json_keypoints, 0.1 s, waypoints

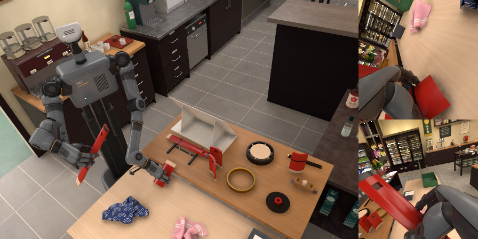R 628 -203 465, -1 74 -67, 100 0 -1, 23, tips 21 16 126, 26 70 127, 6 39 103, -15 69 123. L 598 89 -19, -12 38 -92, -96 -29 0, 77, tips 16 0 125, 28 -94 125, 6 -94 125, -13 -40 64. Base. Camera 1557 -249 1361, -64 35 -68, 57 82 -12
{"right": {"points": [628.8, -292.3, 545.7, 606.7, -203.4, 465.4, 649.3, -203.5, 464.8], "thumb": [20.5, 15.9, 125.6], "index": [25.6, 70.4, 126.9], "middle": [5.6, 39.5, 102.9], "ring": [-14.5, 69.0, 123.2]}, "left": {"points": [612.8, 43.0, 90.6, 551.7, 74.7, -19.1, 644.9, 103.1, -19.5], "thumb": [16.3, 0.3, 124.9], "index": [27.9, -93.9, 125.3], "middle": [5.6, -93.5, 125.0], "ring": [-13.2, -40.2, 64.1]}, "base": [0.0, 0.0, 0.000]}

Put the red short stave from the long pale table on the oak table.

{"right": {"points": [629.1, -292.1, 545.8, 614.8, -203.2, 465.3, 641.7, -203.2, 464.9], "thumb": [20.4, 31.4, 123.9], "index": [24.8, 61.5, 125.9], "middle": [5.6, 41.5, 104.7], "ring": [-13.9, 62.9, 122.0]}, "left": {"points": [612.6, 43.2, 91.1, 559.0, 77.2, -18.6, 637.3, 101.0, -19.0], "thumb": [16.6, -6.8, 125.7], "index": [27.9, -88.8, 125.3], "middle": [5.6, -92.4, 125.0], "ring": [-13.2, -40.2, 61.1]}, "base": [0.0, 0.0, 0.001]}
